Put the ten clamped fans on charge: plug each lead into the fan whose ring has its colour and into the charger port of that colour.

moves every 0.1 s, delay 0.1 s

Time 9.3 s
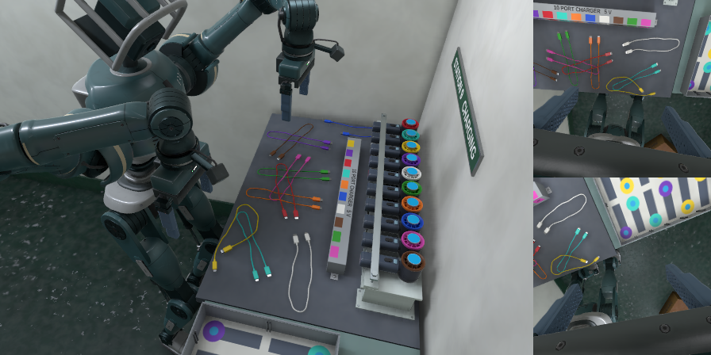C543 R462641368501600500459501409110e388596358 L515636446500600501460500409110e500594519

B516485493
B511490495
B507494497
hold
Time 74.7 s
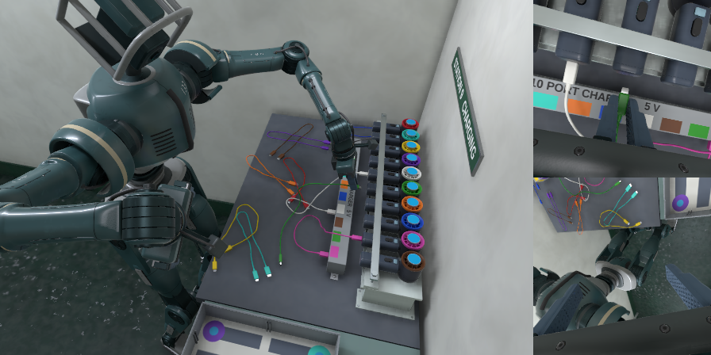C543 R458640362498581559479557421110e387612342 L565727471533594491475500403012e518650541

hold
hold
L504501499
L508503498
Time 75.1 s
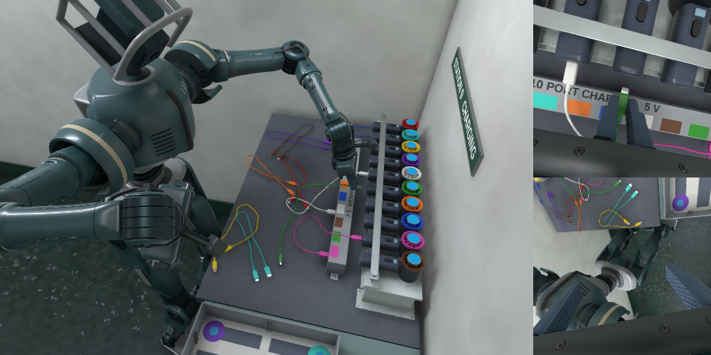C543 R458640362498581559479557421110e387612342 L566727471533594491475500403012e518650541

L506503498
hold
hold
hold
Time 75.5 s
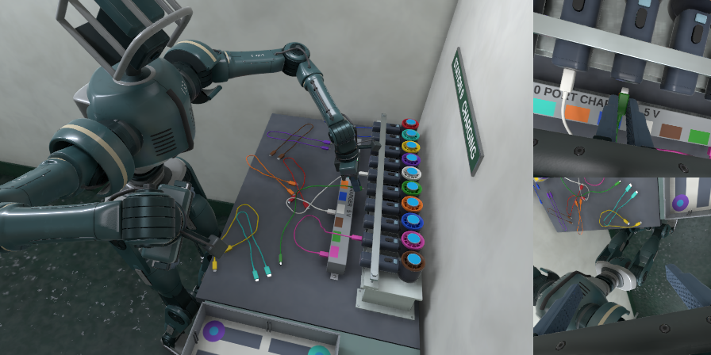C543 R458640362498581559479557421110e387612342 L568727471533594491475500403012e519651540

L503499501
L505499501
L505499500
L505500499
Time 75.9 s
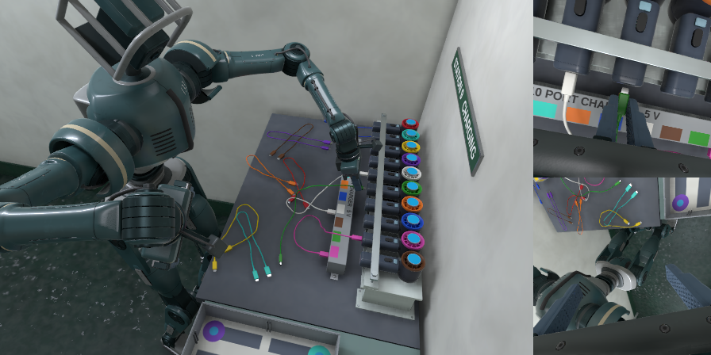C543 R458640362498581559479557421110e387612342 L569727471533594491475500403012e519650539

L505500499
L505500499500500499500
L507500498
L509500498500500498500
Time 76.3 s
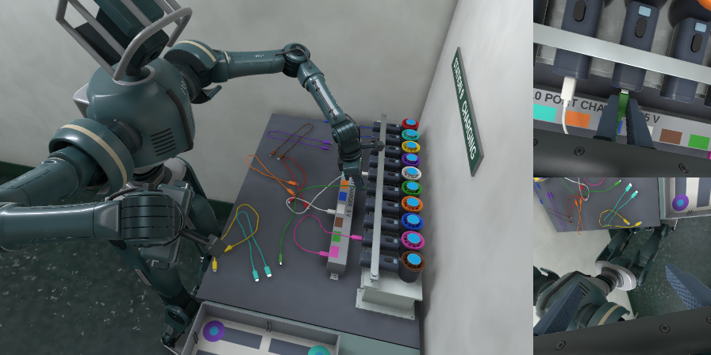C543 R457640362498581559479557421110e387612342 L570727471533594491475500403012e519651538

L510500498
L509500498
hold
L508500498
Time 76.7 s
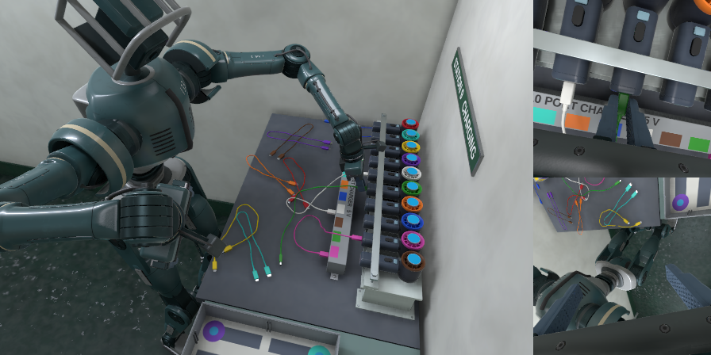C543 R457640362498581559479557421110e387612342 L571727470533594492475500403012e519651537

Le501497497
hold
hold
L503499499
L500499500499500499500
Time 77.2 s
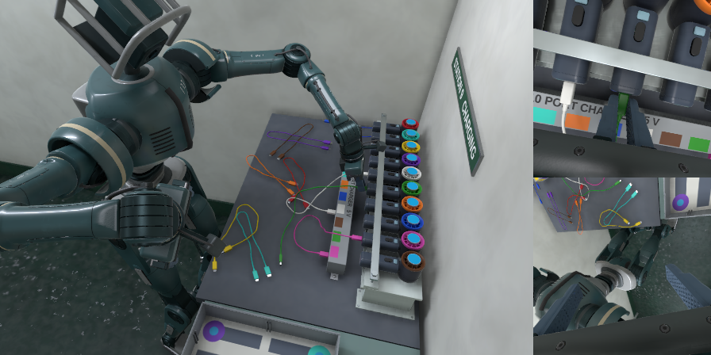C543 R457640362498581559479557421110e387612342 L571727470533594492475500403012e519650537

L499499500
L499499500500500500500
hold
hold
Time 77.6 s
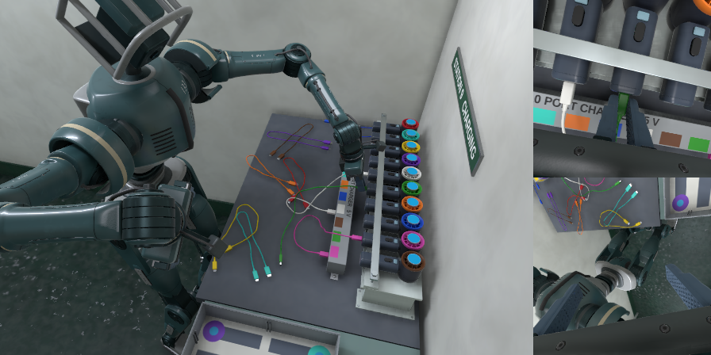C543 R458640362498581559479557421110e387612342 L571727470533594492475500403012e519650538

L499499500500500500510
L499499500500500500507
hold
hold
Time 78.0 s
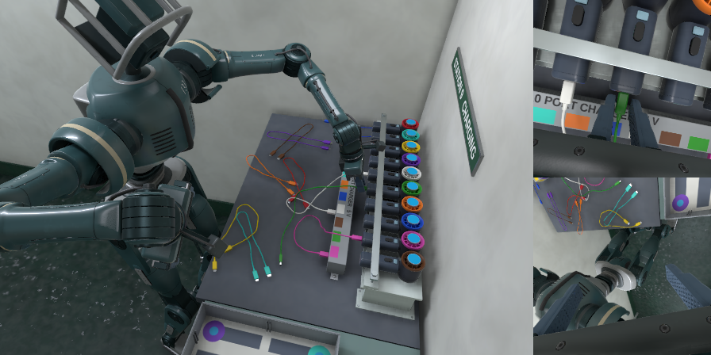C543 R458640362498581559479557421110e387612342 L571727470533594491475500403019e519650538

L498496500500500500509
L494488499
L482484490500504500500
L464486476500510500500
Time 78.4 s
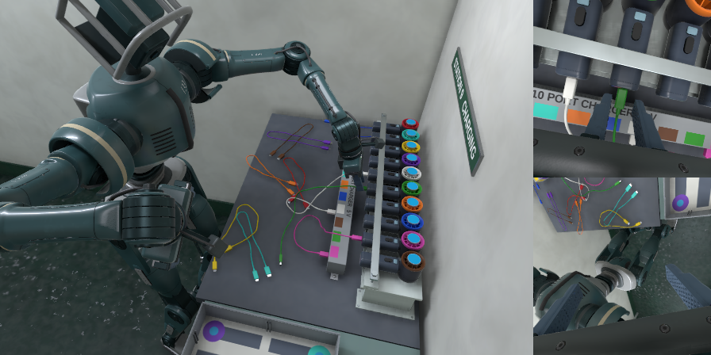C543 R458640362498581559479557421110e387612342 L567723469533594491473500404028e519648539

L452492464500519500500e502494495
L447500458500528500500e504496488
L445506457501534501500
L444508457501536500500
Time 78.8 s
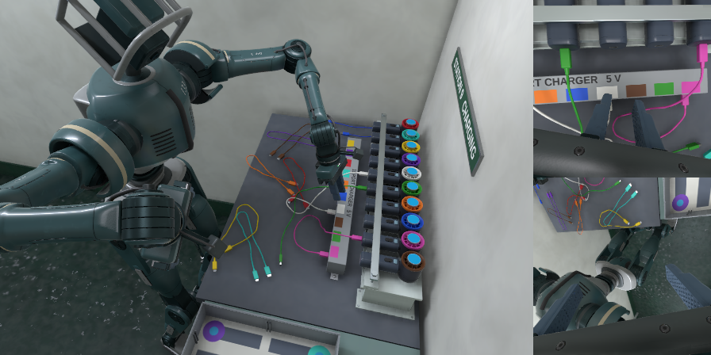C543 R458640362498581559479557421110e387612342 L545722452527594479438500421028e520647535

L444510457500536500500
L444511457500536501500e505506470
L445516459500537501500e504508464
L446524461500537500500e502513461
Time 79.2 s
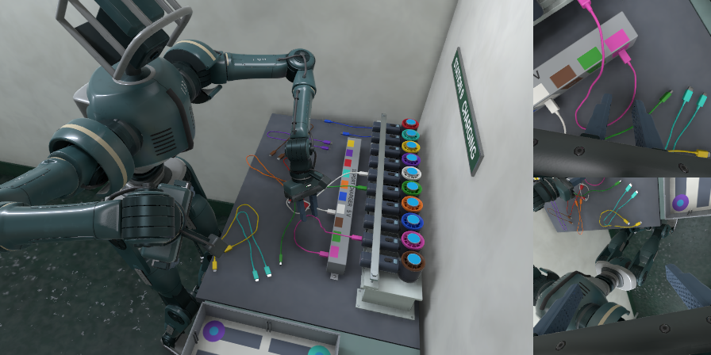C543 R458640362498581559479557421110e387612342 L520727434512594469406500465028e522650522

L456533470500532500500e500517467
L471539480500525500500
L485538490500516500500
L494528496
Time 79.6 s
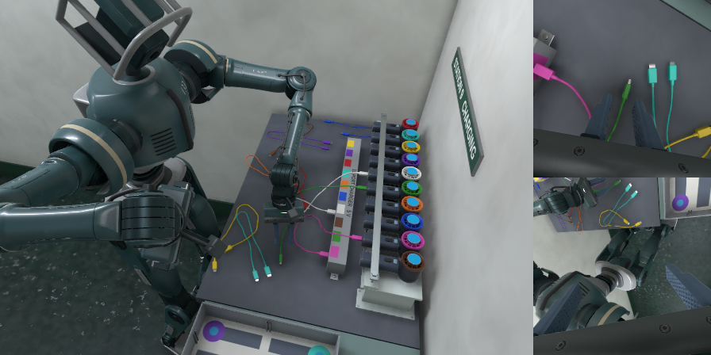C543 R458640362498581559479557421110e387612342 L506743425499594467400500503028e521659510

L499516499
L500506500500500500500
hold
hold
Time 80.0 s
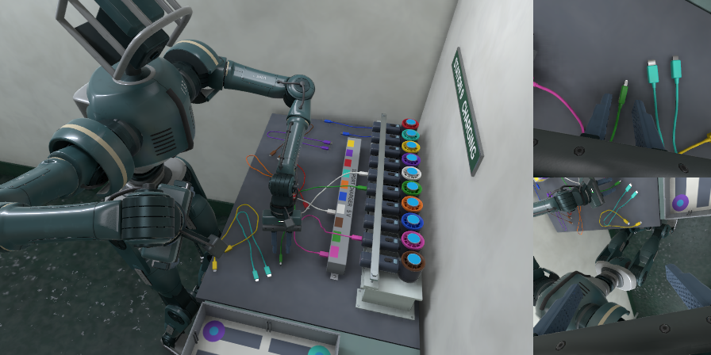C543 R458640362498581559479557421110e387612342 L505747424499594467400500505028e521661509

L495504498500500487488e499497486
L488509495500501474500e496504473
L486507492499501474500
L493504494499500484500
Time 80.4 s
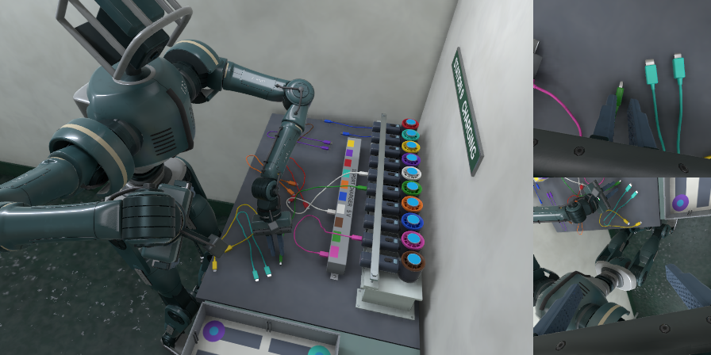C543 R457640362498580559479558421110e387612342 L502749423524591466404528506016e519664500

L498504496499500492500
L500507499
L502506500
L506503500
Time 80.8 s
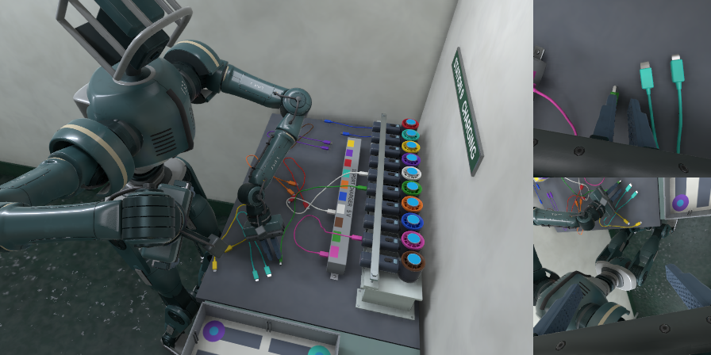C543 R458640362498581559479557421110e387612342 L501751422530589465406534506016e518666498

L510501500
L512502500
L510504500
L508505500
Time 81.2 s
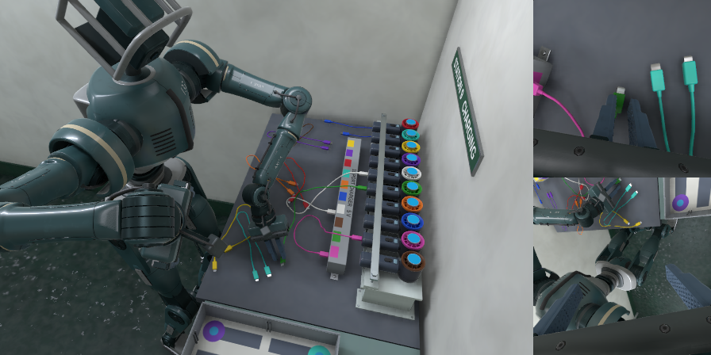C543 R458640362498581559479557421110e387612342 L505751421531588465406535505017e518666499

L507504501
L508501503
L508501504501500506500
L506504504502500519500
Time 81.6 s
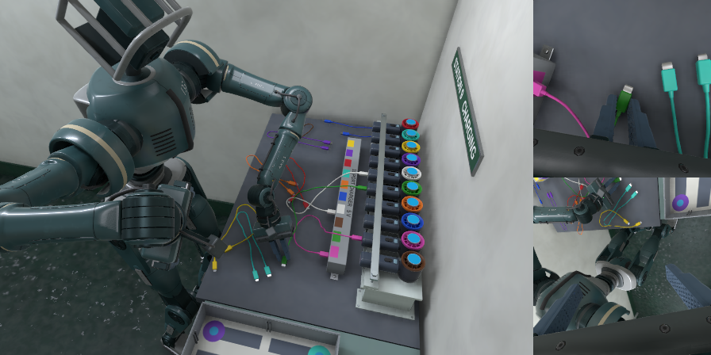C543 R458640362498581559479557421110e387612342 L509753422527590466405531506016e519665501

L503505501501500527500e502500514
L502505500500500522500e500507513
L501506501500500513484e498510507
hold
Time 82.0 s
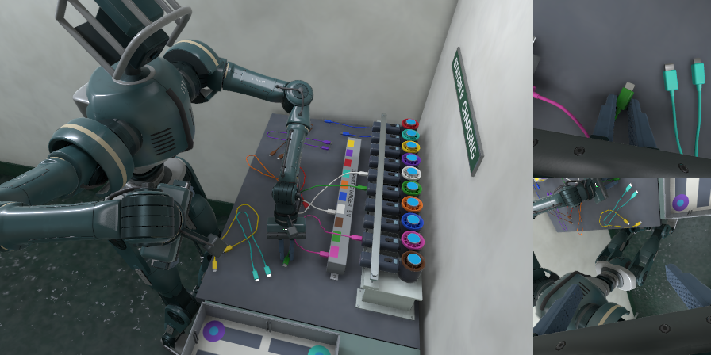C543 R457640362498581559479557421110e387612342 L510753422499594466400501506016e519665506

hold
hold
hold
hold
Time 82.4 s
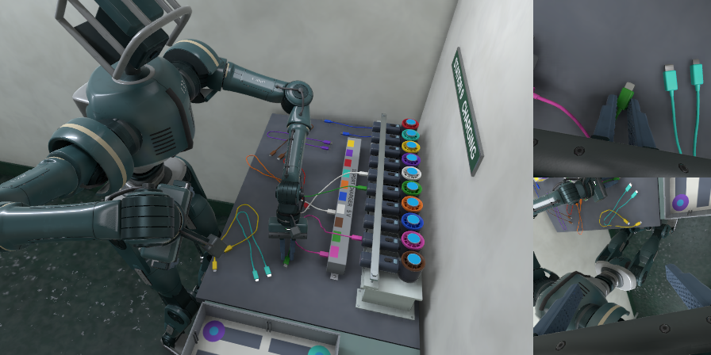C543 R457640362498581559479557421110e387612342 L510753422499594466400501506015e519665507

hold
hold
hold
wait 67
L499504504
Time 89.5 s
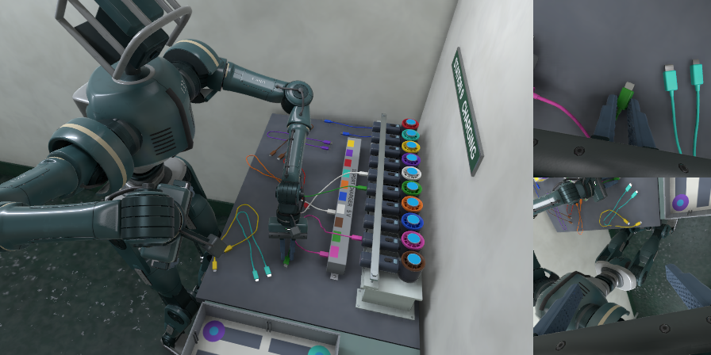C543 R457640362498581559479557421110e387612342 L510753422499594466400501506015e519665507

L499501506
L499494511501499501500
L499488515501496501500
L498481512497487501500
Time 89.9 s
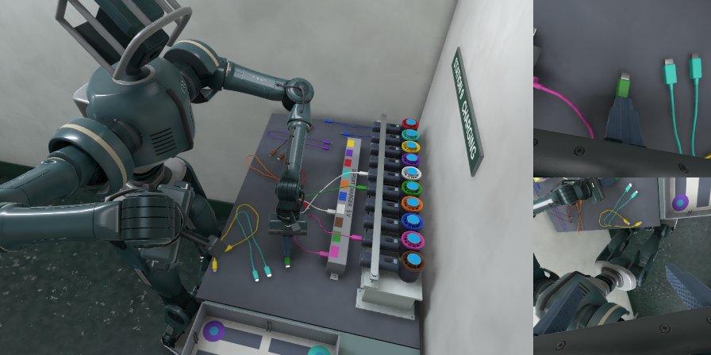C543 R458640362498581559479557421110e387612342 L510750426499594466400500503000e520664511

L498478511494477502500
L502478513490468502500
L506482516488462501500
L513491518488460499500
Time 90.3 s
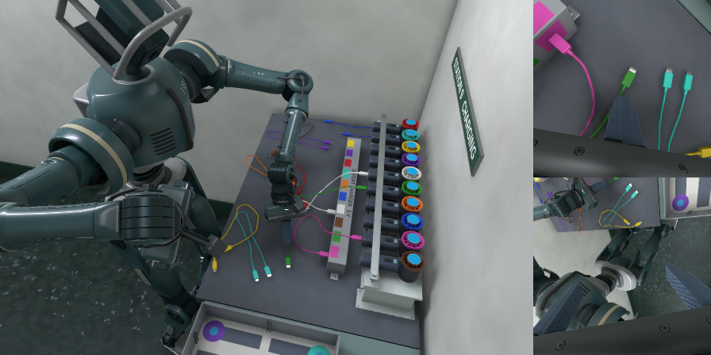C543 R458640362498581559479557421110e387612342 L511741432514589457408495460000e519666524

L519500518488459498500e488526523
L522506515488458496500e487529512
L524507511489459494500e486532500
L525508506491463493500e488529489
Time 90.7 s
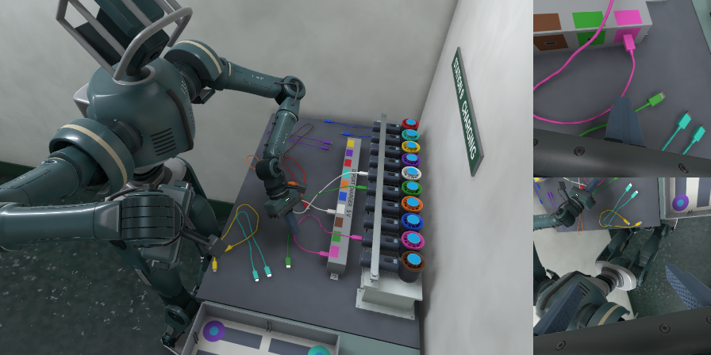C543 R458640362498581559479557421110e387612342 L520742438545580461447488416000e514678530

L524509502493470494500e491523483
L523508498496481496500e495513485
L522506497498491498500e499504491
L519504497
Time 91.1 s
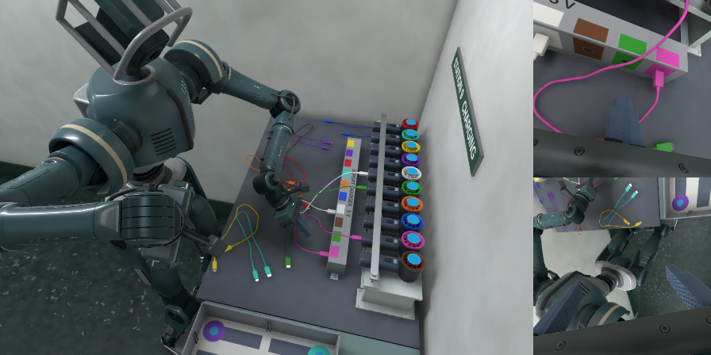C543 R458640362498581559479557421110e387612342 L529745438560574472474485405000e511685525

L515502497
L510500497500500500500
L505500498
L502501499
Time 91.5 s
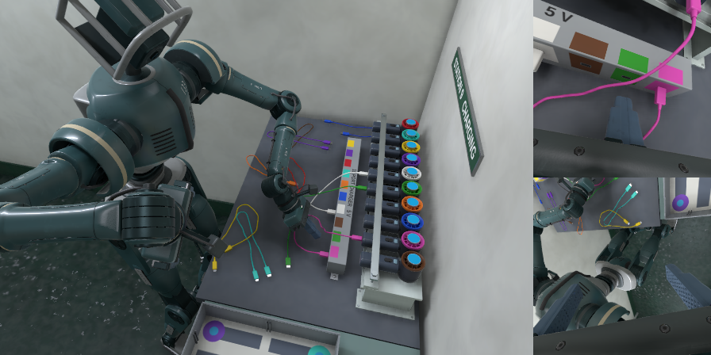C543 R458640362498581559479557421110e387612342 L535746437561574472476484404000e512684524

hold
L500500500
hold
L500499500500501500525
L500493499501506501500
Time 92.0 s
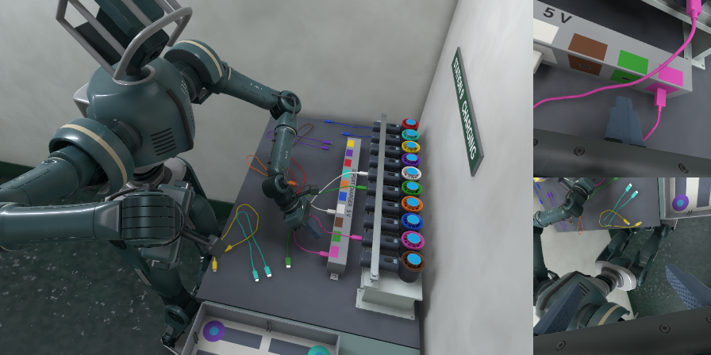C543 R458640362498581559479557421110e387612342 L535746437561574472475484404000e512684524

L500485499503512503500
L499473498505522505500
L495463495507531506500e515458518
L486461490509537506500e515455509
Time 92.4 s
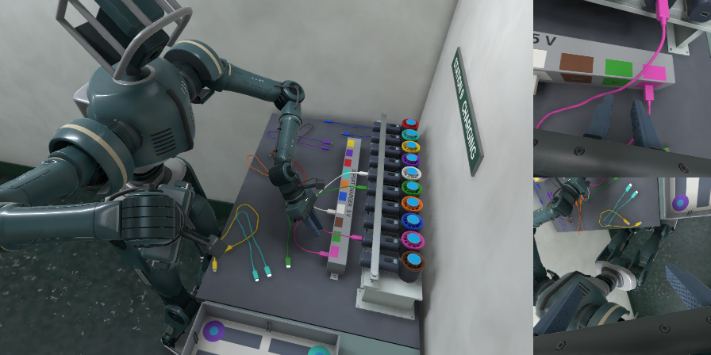C543 R458640362498581559479557421110e387612342 L534735436545580461447489416025e516672530

L476466484510539505500e513459498
L466484479511539504500
L461503477512538502500
L463521479512538500500
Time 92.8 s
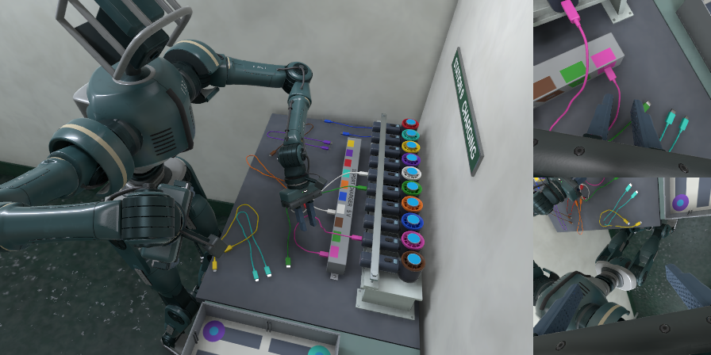C543 R458640362498581559479557421110e387612342 L521728428516589457410495457025e521660524

L470533483511536499500
L481538490509528499500
L490535495506519499500
L496526499503510499500e498507488
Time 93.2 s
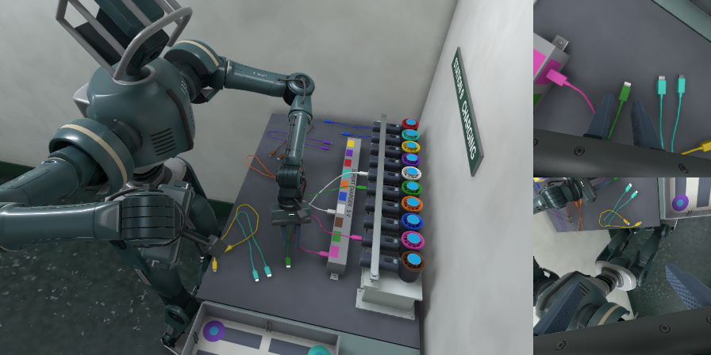C543 R458640362498581559479557421110e387612342 L512741423501594465400499495025e521663513

L499516500e498506494
L501507500e499503499
L500502500
hold
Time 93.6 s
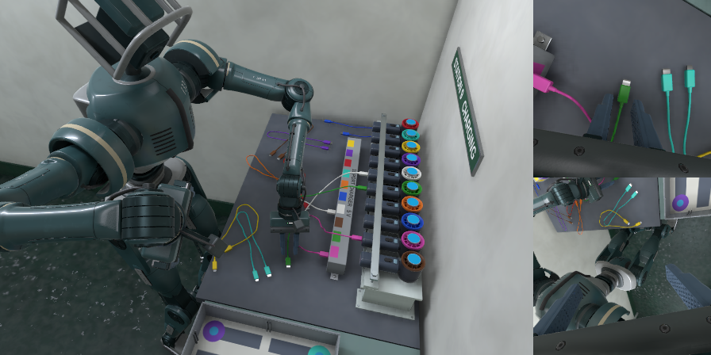C543 R458640362498581559479557421110e387612342 L511747423500594466400500500025e520665510

hold
L499506498
L499512496500501500500
L498516496
L499515497
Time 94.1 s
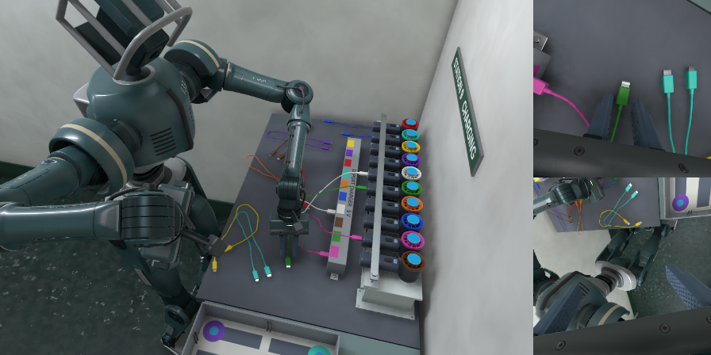C543 R458640362498581559479557421110e387612342 L511749422500594466400500501025e519667509

L499511499
L500507500500500500475
L500504500
L500501500
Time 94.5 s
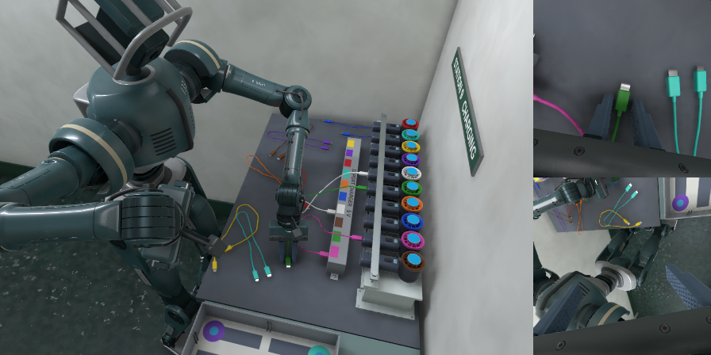C543 R458640362498581559479557421110e387612342 L510754421499594466400500501021e518670507

hold
hold
hold
L501498502
L501494506
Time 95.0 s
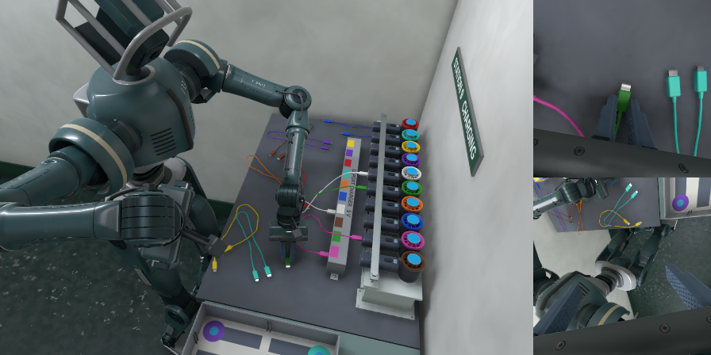C543 R458640362498581559479557421110e387612342 L510754421499594466400500501014e518670508

L499487510500497500500
L498482513500493500500
L497478515500483500500
L498476515500472500500e502493515
